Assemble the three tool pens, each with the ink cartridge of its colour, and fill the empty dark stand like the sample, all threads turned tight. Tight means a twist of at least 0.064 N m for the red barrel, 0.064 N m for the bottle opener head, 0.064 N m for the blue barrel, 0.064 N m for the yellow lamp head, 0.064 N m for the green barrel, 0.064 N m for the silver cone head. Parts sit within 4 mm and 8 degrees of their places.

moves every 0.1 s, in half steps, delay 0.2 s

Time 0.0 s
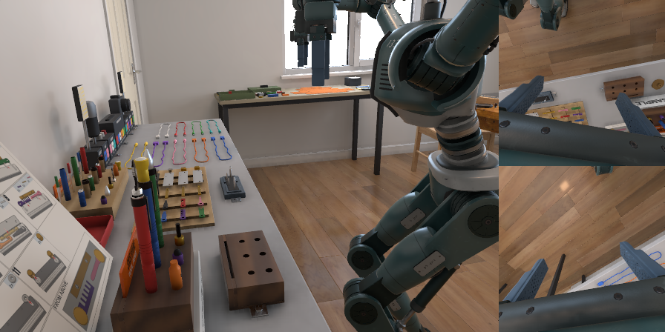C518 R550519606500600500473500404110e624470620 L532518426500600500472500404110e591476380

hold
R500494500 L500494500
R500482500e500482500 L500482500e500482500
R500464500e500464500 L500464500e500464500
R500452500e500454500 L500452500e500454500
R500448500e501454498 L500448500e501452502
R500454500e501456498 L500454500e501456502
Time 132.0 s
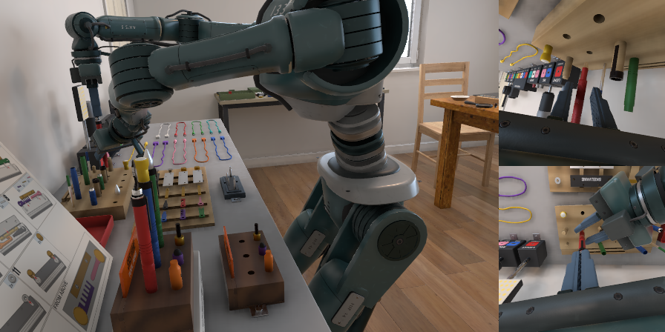C518 R400538493500600500537500407002e459487540 L400567493439557555433500426028e459509397

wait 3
L501498498
hold
L500500500
hold
hold
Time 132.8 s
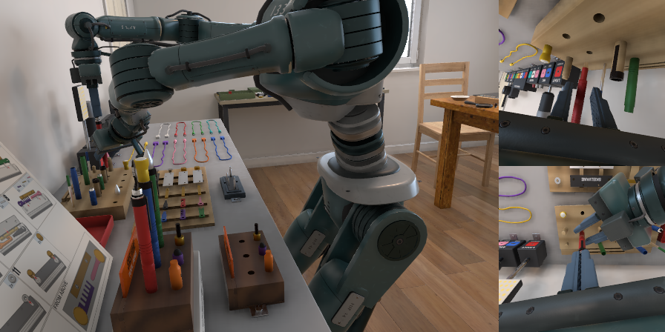C518 R400539493500600500537500407002e459487540 L400567493439557555433500426028e459509397

L501500502
L501500502500500500473
L499500502
hold
hold
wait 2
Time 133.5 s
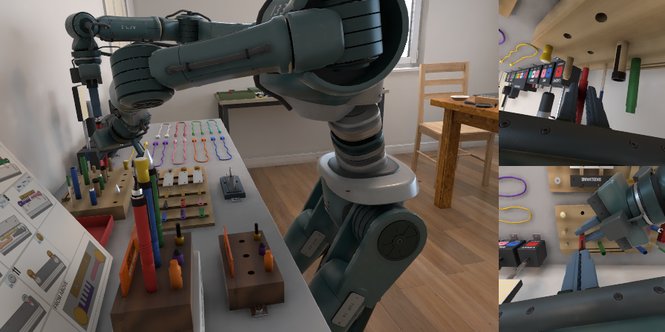C518 R400539493500600500537500407002e459487540 L400567494439557555433500426012e459509397

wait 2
R500498500500512500500
R500498500500528500500
R500500500500548500500
R498500499500566500500
R498500499502584501500 L500500500500500500500
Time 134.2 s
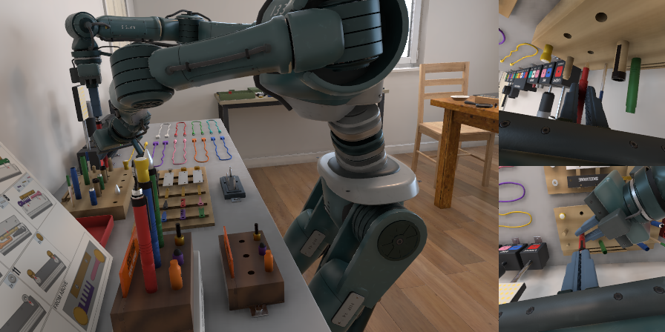C518 R400538493500600500528500404002e459487540 L400567494439557555433500426012e459509397

R500500500502598501500
R500498500501604502500
R499500502501606502500
R499500502502606501500
R499500502502606501500e504492501
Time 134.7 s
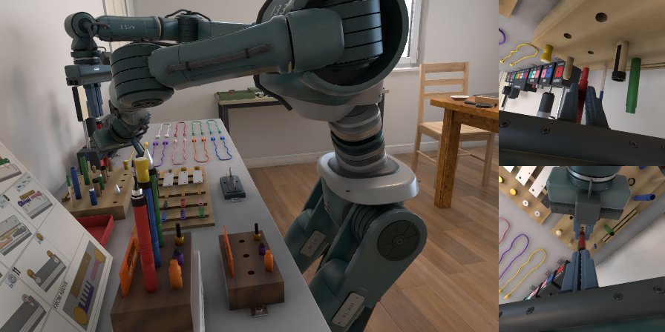C518 R400539493500600500452500412002e459487539 L400567494439557555433500426012e459509397

R499500502501606502500
R499500502501606502500
R501500502502606501500
R501500502502606501500
R502500501502606501500e501490498
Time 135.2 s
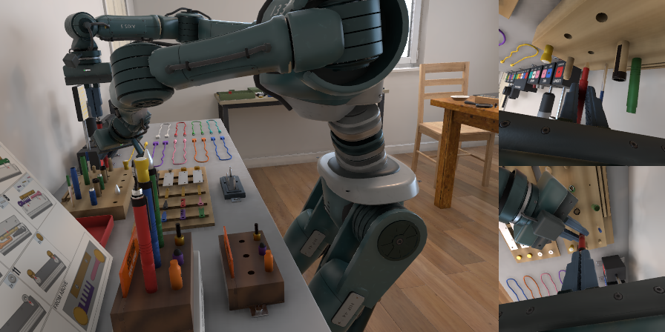C518 R400539493500600500400500501002e459485539 L400567494439557555433500426012e459509398

R502500501502604501500
R502500501502606501500
R502500501502606501500
R502500501502606501500
R502500499500606500500
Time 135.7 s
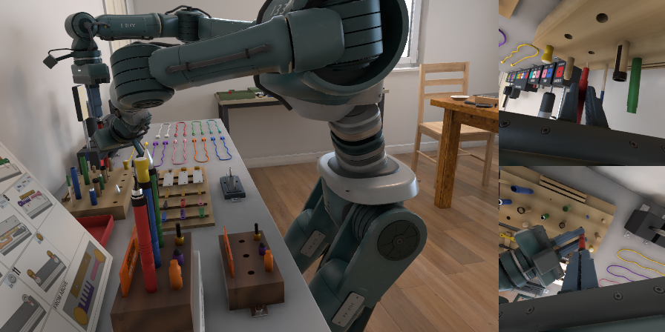C518 R399539493500600500446500584002e459484539 L400567494439557555433499426012e459509397

R502500499501606498500
R502502499501604498500e501488496
R502502499502604501500
R502500499502606501500
R502500499500606500500
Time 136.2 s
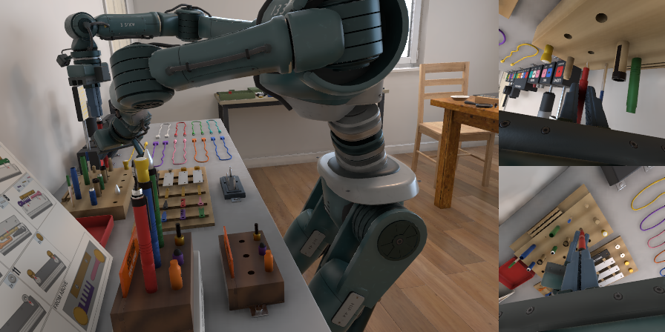C518 R399539493500600500539500592002e459482539 L400567494439557555433500426012e459510397

R502502499500598500500
R502500499501562498500
R502500499501524498500
hold
hold
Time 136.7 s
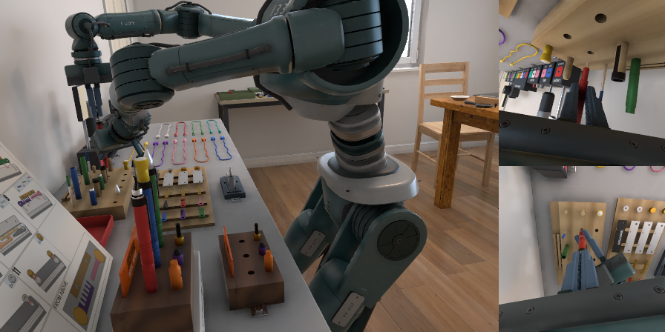C518 R399539493500600500591500541002e459481539 L400567494439557555433500426012e459510397

R502500501500524500500
R502500501500550500500
R500500500500560500500
R501500498501558498500
R501500498501536498500
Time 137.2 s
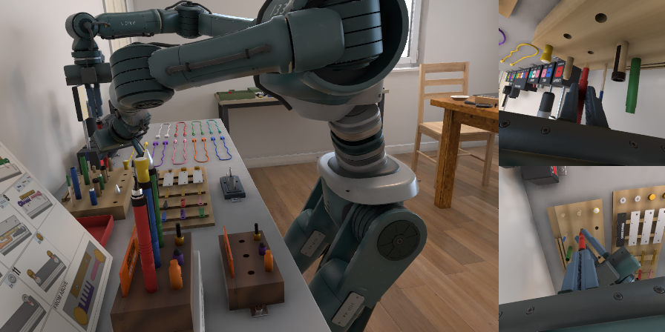C518 R400539493499600500598501521002e459480539 L400567494439557555433500426012e459509397

R500500500500514500500
hold
hold
L500500500500500500515
hold
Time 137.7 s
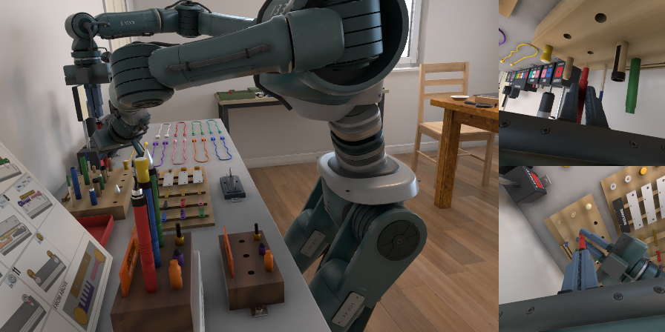C518 R400539493500600500600500494002e459480538 L400567494439557555433500426012e459509397

L500500500
hold
hold
hold
L502498499
L517486486
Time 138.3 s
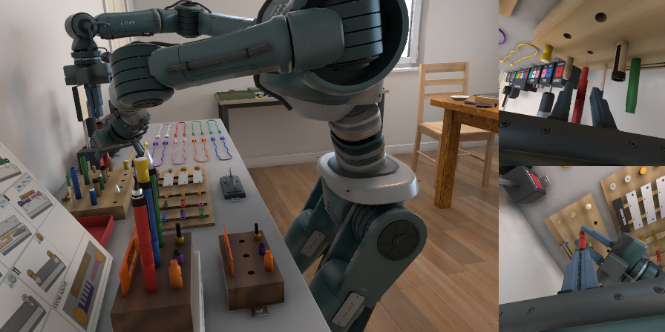C518 R400539493500600500600500494002e459480538 L400567494439557555433500426027e459509397

L532470470
L549454454
R502498499500496500500 L560446441499498498500
R510496488500476500500 L559444428495496496500
R519492479500450500500 L556450419493492494500
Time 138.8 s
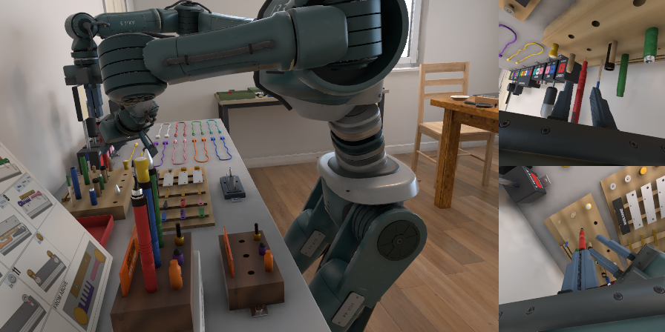C518 R400539493500600500600500494002e459480538 L408559486439557555433500426027e458506388

R531488467501424498500e502490499 L549458408491488489500
R537486459499406498500e501488496 L540466401488486484500
R540484456499396498500 L534472395487482481500
R540484456498392499500 L530476392487480479500
R539484455498392499500 L530476392485480479500
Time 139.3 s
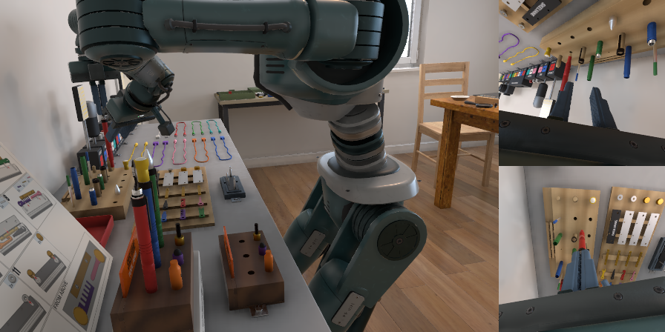C518 R407536485500600500584500554002e460478538 L421547462440566544441500420027e462492368

R539486453499394498500 L530476392485480479500
R541486454501394498500 L531476390488480478500e551456434
R541486454501394498500 L531476390490480476500e558462434
R540484456499392498500 L533474391490480476500
R540484456499394498500e493496481 L532474393490480476500
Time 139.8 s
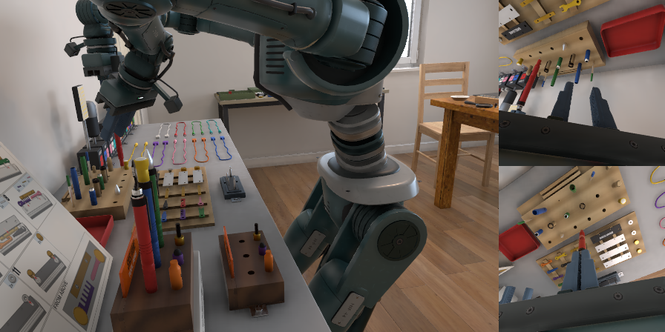C518 R418532473500600501501499600002e459478536 L430541433447581526456500410027e473480349

R540484456498394499500e494492479 L532474393490480476500
R539484453498394499500e493492475 L532474393492480477500
R539486453499392498500 L533474391492480477500
R539484455499392498500 L533474391493480475500
R539484455499394498500 L532474393495480475500
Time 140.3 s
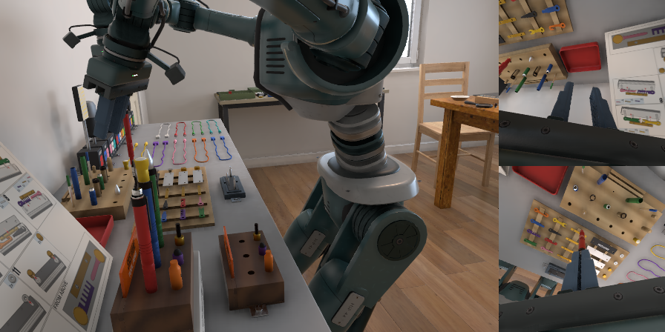C518 R428528460500600500416500555002e457477530 L439533405462592511474500404027e490476333

R540484456501394498500 L534472393495480475500
R540484456501394498500 L534472393497480474500e561510470
R539486455498396499500 L534472395497480474500e556510475
R532488462499410498500 L534472395499480475500e550514480
R526490470501428498500 L532472399499480477500
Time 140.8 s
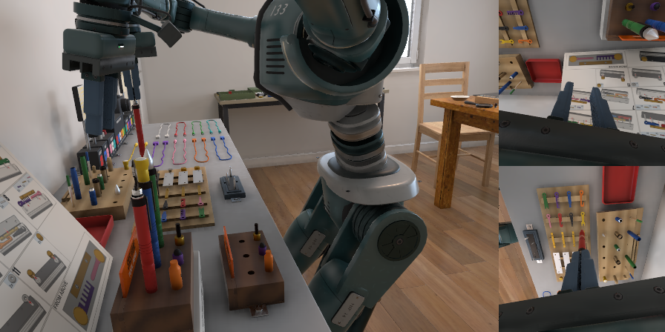C518 R439523448500600500408500460002e455477522 L448526376482598502492501400027e508479322

R513494483500458500500 L527478416499484481500
R504498495 L518484441500490485500
L509490469498494491500
L503496489
hold
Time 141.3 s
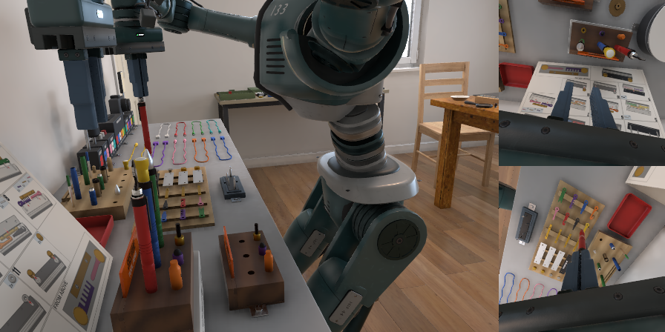C518 R444521443500600500434500425002e454478516 L455520355499600501505501400027e518483318

hold
hold
B499504505
B496510513
B493518521
B490524529
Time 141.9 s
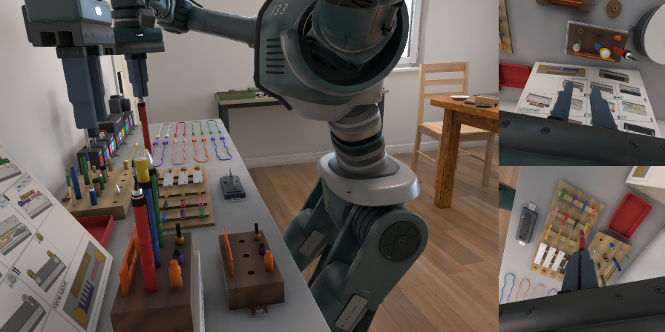C518 R444522442500600500434500425002e453478515 L456520354500600500506500400027e519483317

B488529535
L500500500 B486531539
L500500500 B486533540
B486532540
B487530537
